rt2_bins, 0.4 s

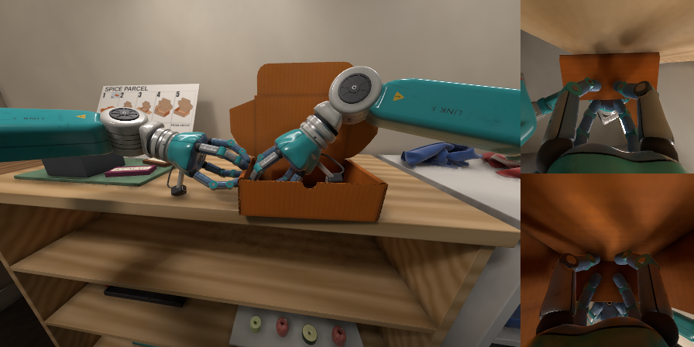R 480 32 25, 1 67 -74, -71 52 47, 31, tips 0 -23 123, 23 0 123, 0 22 123, -22 0 123. L 476 73 59, 2 -95 -32, 72 24 -65, 30, tips 0 20 123, 21 0 124, 0 -23 124, -23 0 124. Base. Camera 169 8 162, 94 8 -33, 9 -100 0

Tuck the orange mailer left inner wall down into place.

0 128 131 128 128 128 128 159 128 128 128 128 128 128 128 129 129 127 128 128 128 126 135 128 128 128 231 128 128 128 128 128 127 128 130 127 130 128 127 128 128 128
